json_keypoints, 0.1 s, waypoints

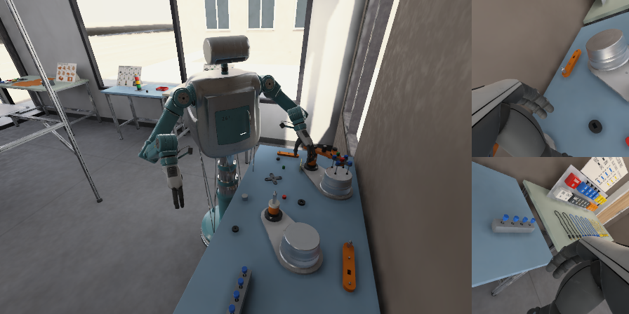R 450 -395 253, 0 0 -100, 98 -20 0, 59, tips 15 10 124, 21 84 125, 4 84 126. L 409 245 229, 4 -12 -99, -99 -13 -2, 70, tips 15 -4 124, 21 -89 125, 4 -90 126. Base. Camera 1153 -484 852, -77 37 -53, 45 89 -3
{"right": {"points": [449.9, -394.9, 373.2, 411.6, -386.8, 253.1, 488.9, -402.9, 253.3], "thumb": [14.8, 9.6, 124.3], "index": [20.9, 83.5, 125.2], "middle": [3.6, 83.8, 125.6]}, "left": {"points": [404.4, 260.0, 348.3, 364.0, 239.2, 228.4, 453.4, 251.2, 230.1], "thumb": [15.1, -4.2, 124.5], "index": [20.9, -89.3, 125.5], "middle": [4.0, -89.6, 125.7]}, "base": [0.0, 0.0, 0.000]}

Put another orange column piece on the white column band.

{"right": {"points": [449.8, -394.6, 373.3, 411.4, -386.7, 253.2, 488.8, -402.9, 253.4], "thumb": [14.8, 9.0, 124.3], "index": [20.9, 83.2, 125.1], "middle": [3.6, 83.9, 125.6]}, "left": {"points": [350.8, 360.0, 347.0, 307.5, 336.5, 228.7, 397.6, 338.8, 229.5], "thumb": [15.2, -4.3, 124.5], "index": [20.9, -88.8, 125.3], "middle": [4.1, -89.8, 125.8]}, "base": [0.2, 0.0, 0.000]}
